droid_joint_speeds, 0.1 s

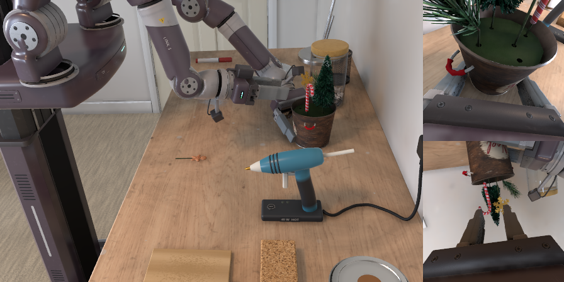R joints 2 17 70 77 -25 -61 8, 578 -128 167, 91 33 -26, -34 94 3, 36. L joints -10 79 26 35 103 44 45, 654 -74 21, 45 -77 -45, -86 -50 1, 89. Torso joints 809. Camera 559 -1079 614, -13 84 -52, 99 11 -8

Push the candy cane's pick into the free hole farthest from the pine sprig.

[-0.02, -0.38, -0.30, 0.35, -0.23, 0.81, 0.20, 0.37, -0.15, 0.82, -0.89, -0.46, -0.45, -0.19, 0.76, 0.10, 0.000]
